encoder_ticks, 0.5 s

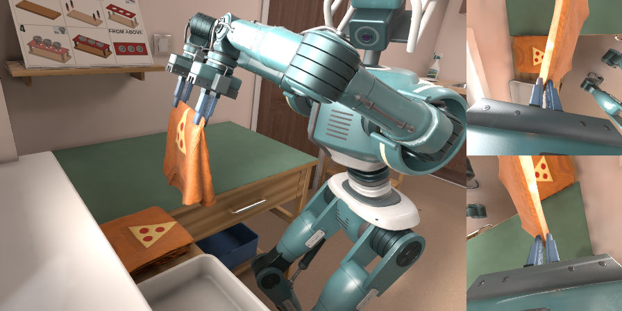R joints 109 44 -84 105 93 -92 -39, 484 -164 310, 32 7 -94, 93 18 33, 7. L joints 113 10 -87 93 93 -97 3, 452 -13 308, 34 8 -94, -92 -18 -34, 7. Torso joints 353. Base. Camera 582 659 516, -28 -88 -39, -96 28 7
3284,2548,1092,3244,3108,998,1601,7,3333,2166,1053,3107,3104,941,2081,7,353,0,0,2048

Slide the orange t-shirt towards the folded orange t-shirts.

3249,2474,1095,3177,3017,1094,1551,4,3339,2219,1010,3135,3012,951,2101,6,353,0,0,2048
